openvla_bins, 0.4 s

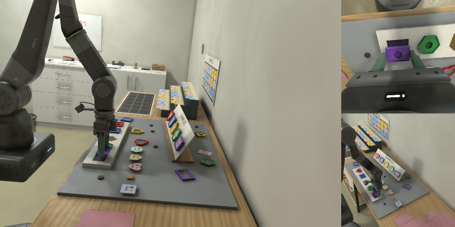R -243 128 947, -9 95 29, -1 -29 96, 61. Base. Camera 487, 10 -95 -29

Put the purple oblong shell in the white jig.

120 130 130 128 129 129 131 128 128 128
